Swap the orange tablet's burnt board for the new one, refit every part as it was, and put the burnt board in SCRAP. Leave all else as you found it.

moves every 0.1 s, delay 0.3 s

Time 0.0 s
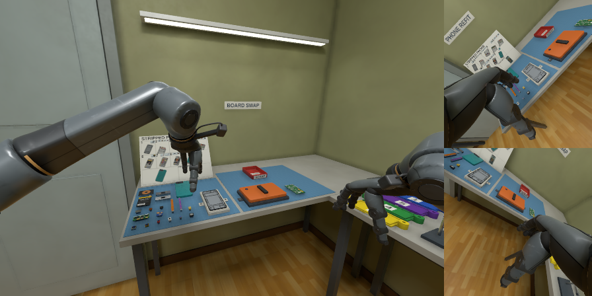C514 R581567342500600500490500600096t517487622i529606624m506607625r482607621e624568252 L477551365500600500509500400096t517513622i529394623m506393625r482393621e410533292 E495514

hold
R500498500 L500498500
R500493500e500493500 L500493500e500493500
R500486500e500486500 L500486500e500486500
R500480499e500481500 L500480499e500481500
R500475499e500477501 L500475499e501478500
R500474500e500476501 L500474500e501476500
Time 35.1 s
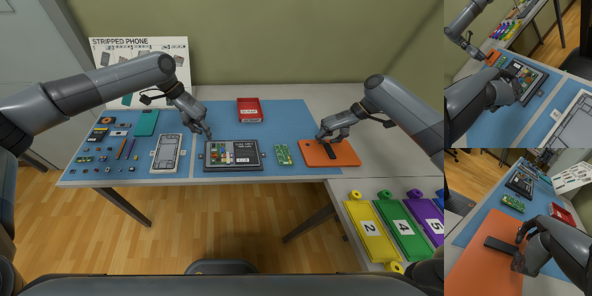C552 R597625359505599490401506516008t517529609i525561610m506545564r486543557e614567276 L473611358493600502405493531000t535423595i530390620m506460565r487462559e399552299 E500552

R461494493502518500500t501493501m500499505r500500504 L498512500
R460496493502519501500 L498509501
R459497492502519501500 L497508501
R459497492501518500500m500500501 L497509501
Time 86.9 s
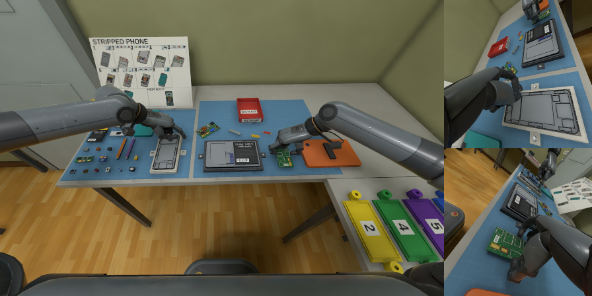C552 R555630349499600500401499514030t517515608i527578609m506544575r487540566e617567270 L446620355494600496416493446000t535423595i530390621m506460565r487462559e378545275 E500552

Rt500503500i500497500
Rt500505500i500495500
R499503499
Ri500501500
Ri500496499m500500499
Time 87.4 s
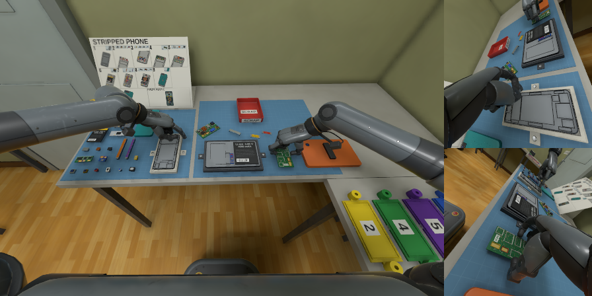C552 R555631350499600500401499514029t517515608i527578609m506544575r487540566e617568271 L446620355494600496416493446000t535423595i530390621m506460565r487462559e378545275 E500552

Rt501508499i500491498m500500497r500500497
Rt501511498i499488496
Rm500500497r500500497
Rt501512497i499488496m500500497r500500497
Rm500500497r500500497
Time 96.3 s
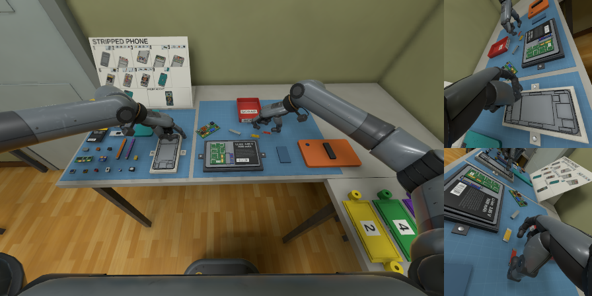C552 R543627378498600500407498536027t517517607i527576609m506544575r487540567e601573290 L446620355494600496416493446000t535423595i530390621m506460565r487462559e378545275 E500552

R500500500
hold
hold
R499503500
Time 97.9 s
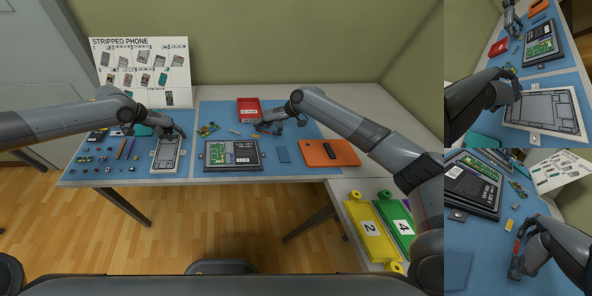C552 R545633380499600501408499538026t518517608i527576609m506544575r487540567e601574290 L446619355494600496416493446000t535423595i530390621m506460565r487462559e378545275 E500552

Rt500502499i500496499m500500499r500500499
Rt500506498i499493497m500500497r500500497
Rt501510497i499489495
Rm500500497r500500497
Rt501512497i499488496m500500497r500500497
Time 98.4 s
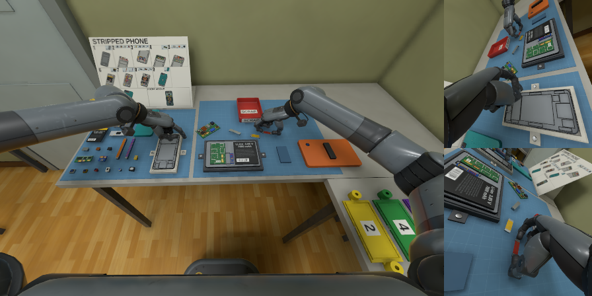C552 R545632380499600501408499538021t517520608i526571609m506544574r487540566e601574290 L446619355494600496416493446000t535423595i530390621m506460565r487462559e378545275 E500552

Rm500500497r500500497
Ri499488495m500500497r500500497
Rm500500497r500500497
hold
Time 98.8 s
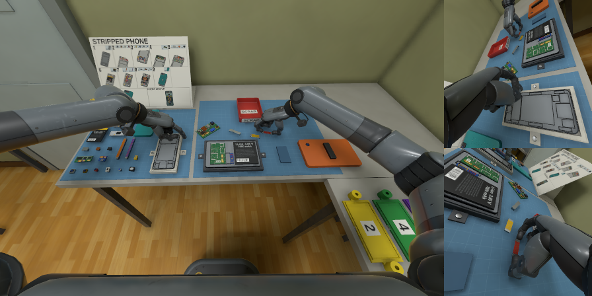C552 R545632380499600501408499539020t517520608i526571609m506544570r487540562e601574290 L446619355494600496416493446000t535423595i530390621m506460565r487462559e378545275 E500552

R500499500m500500497r500501498
R500497500
R500494501
R500491500m500501498r500501499
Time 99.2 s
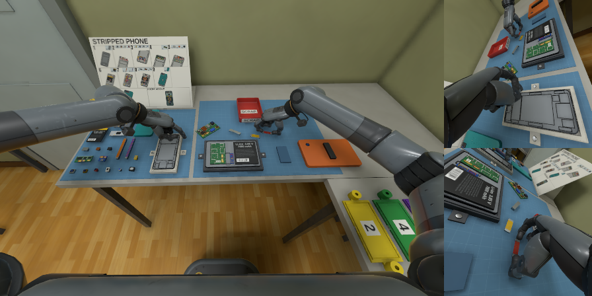C552 R545632380499600501408499539020t517520608i526571609m506544567r487541559e601574290 L446619355494600496416493446000t535423595i530390621m506460565r487462559e378545275 E500552

R500490500
R500491500
R500494500
hold
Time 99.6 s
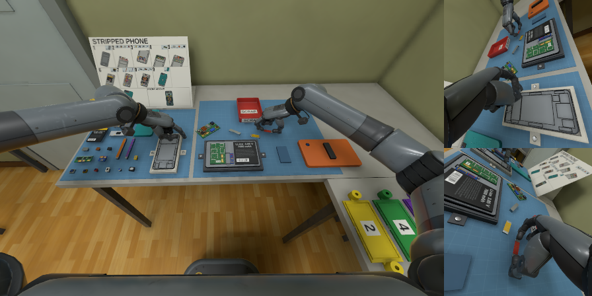C552 R545629380499600501408499539021t517520608i526571609m506544564r487542557e601573290 L446619355494600496416493446000t535423595i530390621m506460565r487462559e378545275 E500552

hold
hold
R495494496500499500500
R489488491500497500500
R478485483500496500500
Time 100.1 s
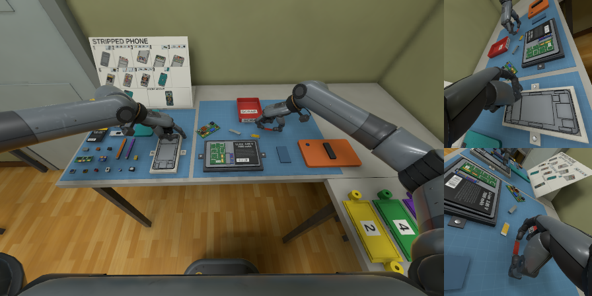C552 R545627380499600501408499539021t517520608i526571609m506545563r487542557e602572290 L446619355494600496416493446000t535423595i530390621m506460565r487462559e378545275 E500552

R468486475500495500500
R461490470500493501500
R458494468500493501500e501499499
R456497466500493500500
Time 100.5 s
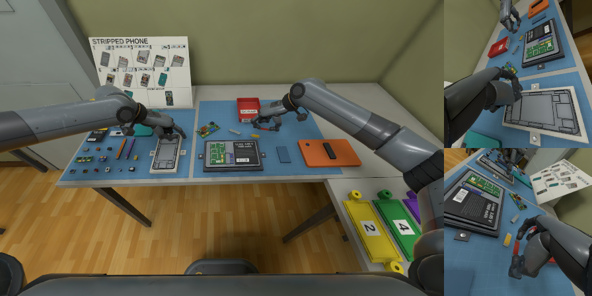C552 R538622374499600501406499534021t517520608i526571609m506545563r487542557e603571290 L446619355494600496416493446000t535423595i530390621m506460565r487462559e378545275 E500552

R457498467500493500500t502513496r500501499
R457502467500493501500
R459504468500493501500
R465507473500494500500
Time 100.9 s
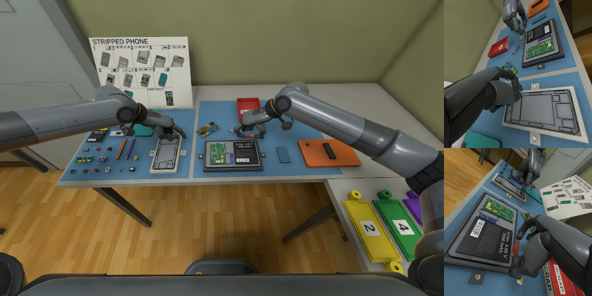C552 R522620362499600501403499525021t517520608i526571609m506545563r487542557e604571289 L446620355494600496416493446000t535423595i530390621m506460565r487462559e378545275 E500552

R474510480500496500500
R485511488500497501500
R495510495500499500500
R499506499
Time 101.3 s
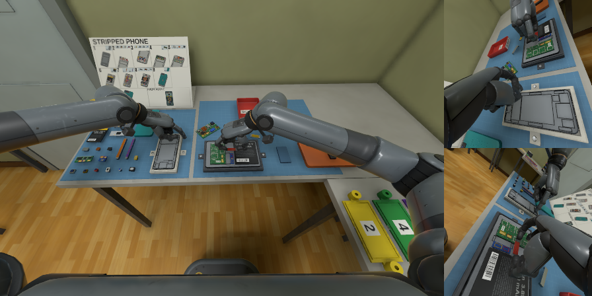C552 R504623347499600501401498515021t517520608i526571609m506545563r486543556e600575291 L446620355494600496416493446000t535423595i530390621m506460565r487462559e378545275 E500552

R500502500500500500500
hold
hold
R501500500498500500500
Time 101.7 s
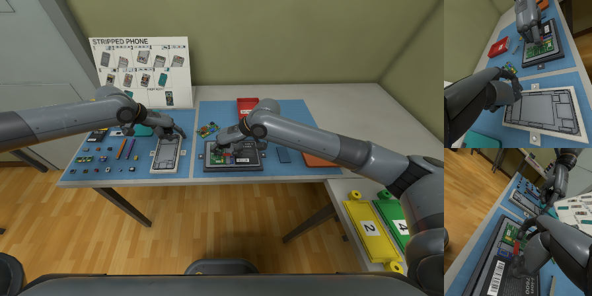C552 R501626345498600501401498514021t517520608i526571609m506545563r486543556e598577291 L446620355494600496416493446000t535423595i530390621m506460565r487462559e378545275 E500552

R500501500496500500500
R500502500
R500502500499500500500
R500502500
R500502500
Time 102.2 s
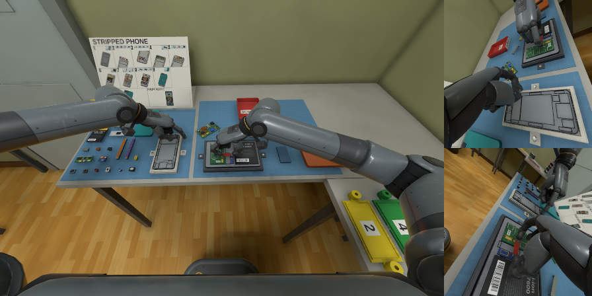C552 R501626345498600499401498513021t517520608i526571609m506545563r486543556e598577292 L446620355494600496416493446000t535423595i530390621m506460565r487462559e378545275 E500552

hold
hold
R500502500
R500504500499500500500
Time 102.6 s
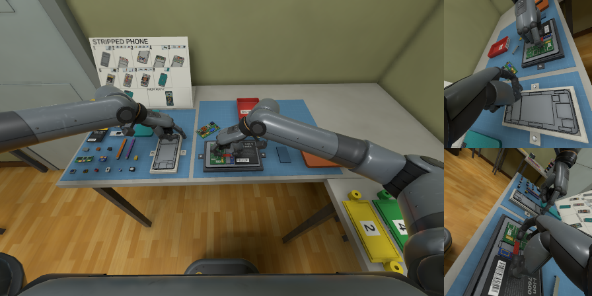C552 R501627345498600497401499514021t517520608i526571609m506545563r486543556e597578292 L446620355494600496416493446000t535423595i530390621m506460565r487462559e378545275 E500552

R501506500
R501507499
R500505499
R500502500t502509498i499491497
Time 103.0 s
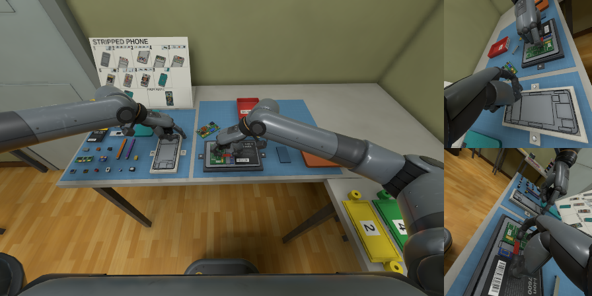C552 R501627345498600497401499514021t517520608i526571609m506545563r486543556e597578292 L446620355494600496416493446000t535423595i530390621m506460565r487462559e378545275 E500552

Rt501503499i500497499
Rt500499500i500501500
hold
Rt499497500i500502500
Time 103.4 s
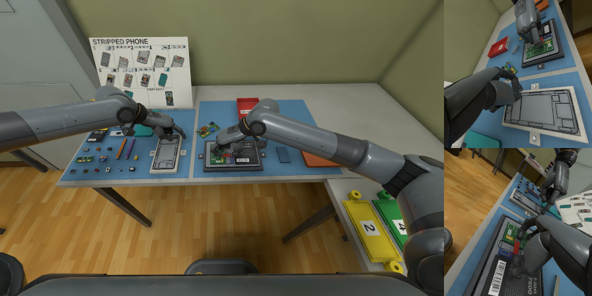C552 R501627345498600497401499514021t517520608i526571609m506545563r486543556e597578292 L446620355494600496416493446000t535423595i530390621m506460565r487462559e378545275 E500552

Rt499496500i500503500
hold
R501501499t500496501
Ri500501500
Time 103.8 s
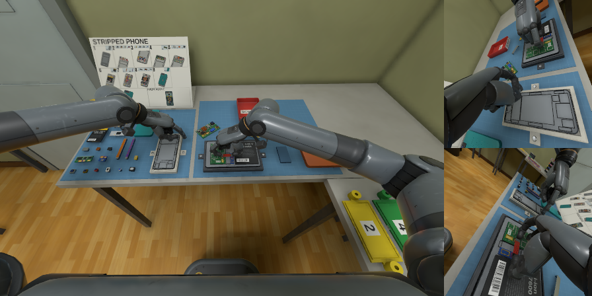C552 R501627345498600497401499514022t517520607i526572609m506545563r486543556e597578292 L446620355494600496416493446000t535423595i530390621m506460565r487462559e378545275 E500552

R501498500502500500500
R500496501503500501500t501501500i500497500m500499512r501497511
R500497501503500501500t500504500i499495500
Rt500505500
Rt500505500i500497500
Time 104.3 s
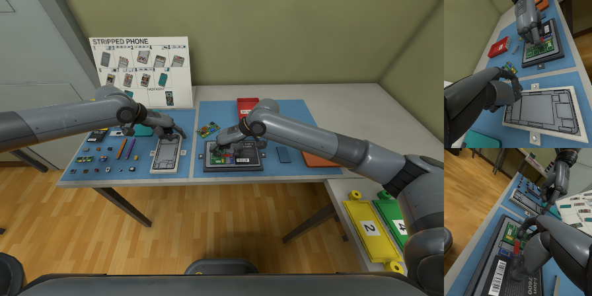C552 R501627345499600498401499514027t517516608i527575609m506545563r486543556e597578292 L446620355494600496416493446000t535423595i530390621m506460565r487462559e378545275 E500552

Ri500498500
Rt500503500
Rt500499500
Rt500501499i500496499m500500499r500500499
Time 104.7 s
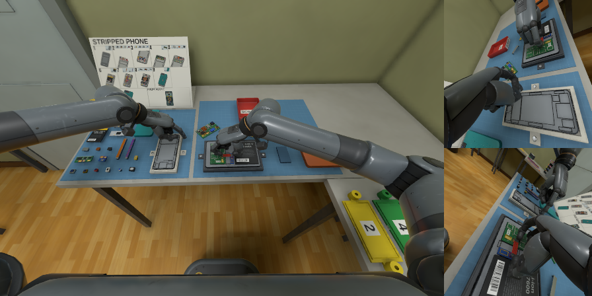C552 R501626345498600500401498513020t517520608i526570609m506544575r487540567e598578291 L446620355494600496416493446000t535423595i530390621m506460565r487462559e378545275 E500552

Rt500501500i500500501r500500499
Rt500503499i500498499
Rt500501500i500502500r500500501
R500502500m500500501r500500501
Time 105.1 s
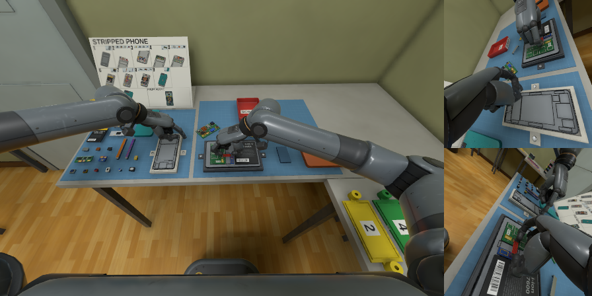C552 R501626345498600500401498513017t517522607i526568609m506544575r487540567e598578291 L446620355494600496416493446000t535423595i530390621m506460565r487462559e378545275 E500552

R500505499
R500507499
R500509499
R500512499t500499501i500500501
R500514499t500499502
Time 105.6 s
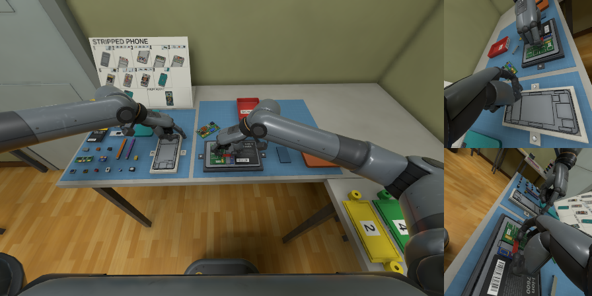C552 R501627345498600500401498514015t517524607i526568608m506544575r487540567e598578291 L446620355494600496416493446000t535423595i530390621m506460565r487462559e378545275 E500552

Rt500501501i500499501m500500499r500500499
Rt501504501i500496500m500500497r500500497
Rt501507499i500493498
R500513499t501507500m500500497r500500497
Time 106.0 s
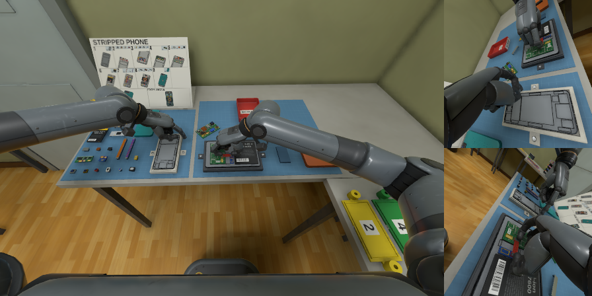C552 R501627346497600501401497514015t517524606i526568608m506544575r487540567e598578292 L446620355494600496416493446000t535423595i530390621m506460565r487462559e378545275 E500552

R500512499m500500497r500500498
R499505499t500503502i500500501m500500499r500500499
R499498500t500498503i501505503m500500502r500500502
R501491503t500494503i501508503m500500504r500500504
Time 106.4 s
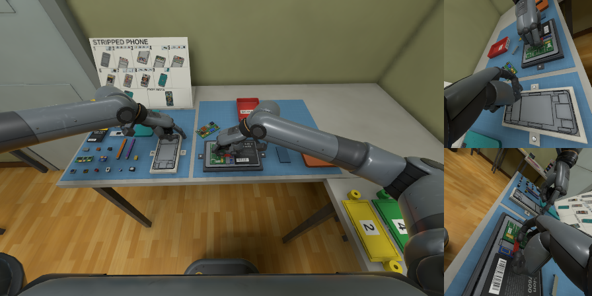C552 R501628346498600501401498514010t518527604i525563606m506544572r487540563e597578292 L446620355494600496416493446000t535423595i530390621m506460565r487462559e378545275 E500552

R507485508500502500500t500495502i501505502e505489501
R519485518500505500500t500492501i501508501m500500502
R529490527500507500500t500493500i501507500
R536496533500508500500
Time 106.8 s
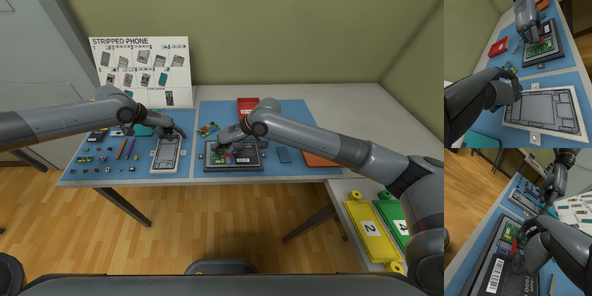C552 R502625346498600500401498514015t517524607i526568608m506544574r487540566e598577291 L446620355494600496416493446000t535423595i530390621m506460565r487462559e378545274 E500552

R537499535500508500500 L501501501
R537504535500508500500
R535507534500508500500
R530512529500507499500 L499500499
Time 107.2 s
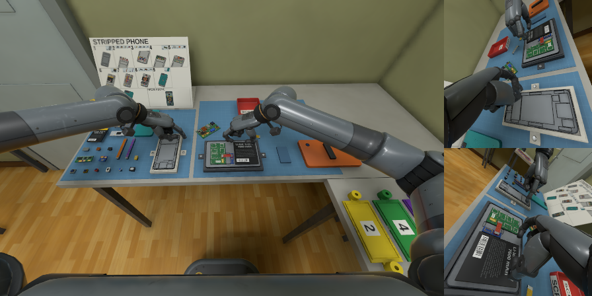C552 R515622358498600500403498524026t517517607i527576609m506544575r487540567e601573291 L446620355494600496416493446000t535423595i530390621m506460565r487462559e378545275 E500552

R524515523501506499500
R515516514501504500500
R507514506500502500500
hold
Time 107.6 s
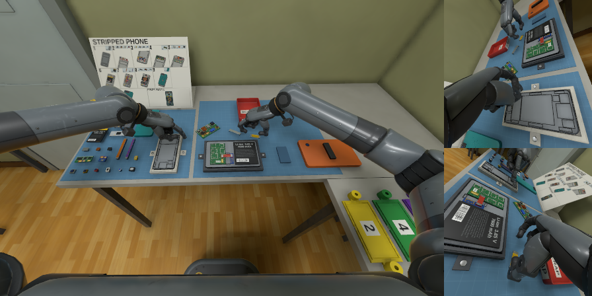C552 R529626372498600500406499535027t517517607i527576609m506544575r487540567e601573291 L446620355494600496416493446000t535423595i530390621m506460565r487462559e378545275 E500552

R500502500
hold
hold
R500504499501501500500
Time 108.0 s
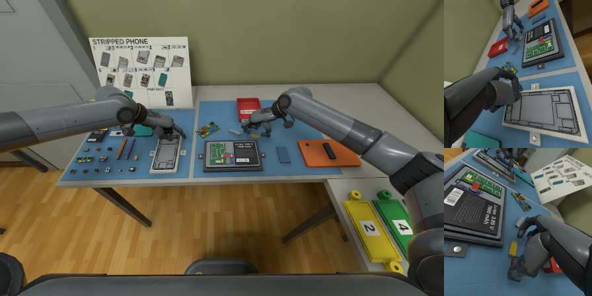C552 R532630375498600500407498537027t517517607i527576609m506544575r487540567e600575291 L446620355494600496416493446000t535423595i530390621m506460565r487462559e378545275 E500552

R500507499
R500508499500501500500
R500507500
hold
R501502500
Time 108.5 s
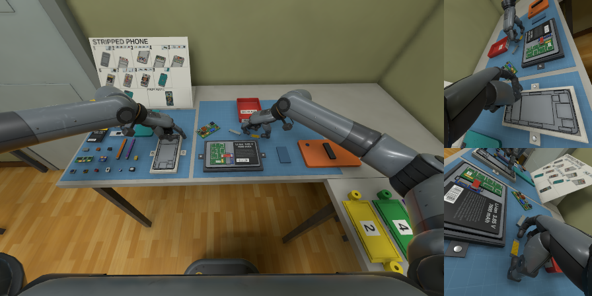C552 R532632375498600501408498538027t517517607i527576609m506544575r487540567e600576291 L446620355494600496416493446000t535423595i530390621m506460565r487462559e378545275 E500552

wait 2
R500500500i500501501
R500499499t500502501i500498501
R500498499t500505500i500495500
hold
Rt500504500i500495500 L500499500
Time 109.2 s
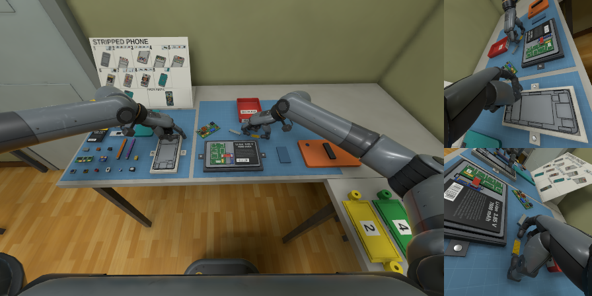C552 R532633375498600501408498539026t517517607i527576609m506544575r487540567e599576291 L446620355494600496416493446000t535423595i530390621m506460565r487462559e378545275 E500552

Rt500499500i500499500
Rt500501499i500496499m500500499r500500499
Rt500502499m500500497r500500498
Rt500504499i499496499r500500497
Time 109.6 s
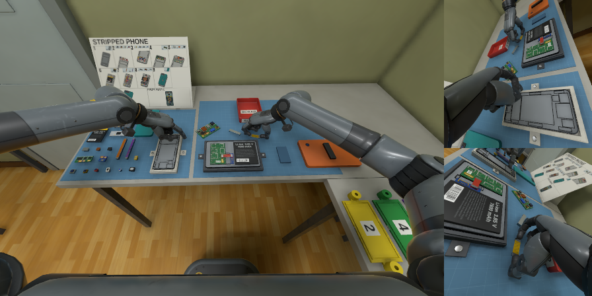C552 R532633375498600501408498539021t517521608i526572609m506544575r487540567e600576291 L446620355494600496416493446000t535423595i530390621m506460565r487462559e378545275 E500552

Rt501505499i500495499m500500497r500500497
Rt501506499i500494498m500500497r500500497
Ri500493498m500500497
Rt501507498i500492497m500500497r500501498
